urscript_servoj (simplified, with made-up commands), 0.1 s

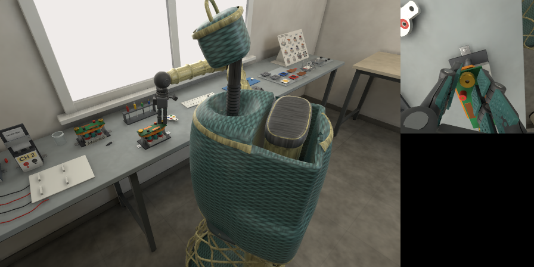R joints 109 68 79 135 97 84 -146, 537 -253 962, 10 7 -99, -53 85 1, 29. Torso joints 566. Base. Camera -150 647 1637, 37 -73 -58, -90 -43 -3
servoj([1.9106, 1.1950, 1.3872, 2.3561, 1.6856, 1.4711, -2.5425])
rq_move(190)
set_torso([0.566])
set_base([0.000, 0.000, 0.0000])

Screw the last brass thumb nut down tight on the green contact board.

servoj([1.9116, 1.1931, 1.3860, 2.3586, 1.6807, 1.4740, -2.5398])
rq_move(255)
set_base([0.000, 0.000, 0.0001])
